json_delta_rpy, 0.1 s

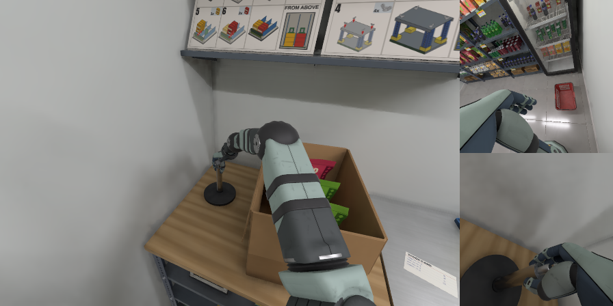R 599 -524 1054, -2 0 -100, 98 -18 -2, 16, tips 12 33 104, 19 62 105, 3 61 105, -10 55 102. L 201 475 1459, 36 5 -93, 83 -47 30, 81, tips 13 10 103, 18 -89 104, 3 -89 105, -11 -90 102. Base. Head -47 33. Camera 116 -66 1575, 57 -61 -54, -73 -68 0

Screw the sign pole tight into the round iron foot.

{"right": {"position": {"x": 0.4, "y": 0.7, "z": 0.0}, "rotation": {"roll": -0.1, "pitch": 0.1, "yaw": -2.5}, "grip": 0.02}}
